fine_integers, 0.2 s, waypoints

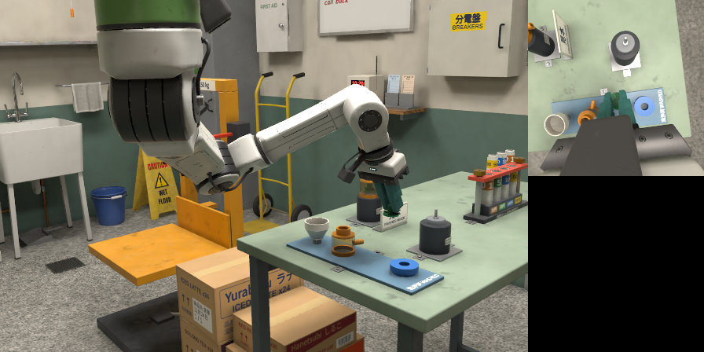R 862 114 994, 41 10 -91, 24 -97 0, 14. Camera 126 -744 1326, 44 87 -23, 89 -45 -3
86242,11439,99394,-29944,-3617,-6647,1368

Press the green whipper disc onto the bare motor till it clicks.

91264,11163,100348,-30264,-2338,-6838,0
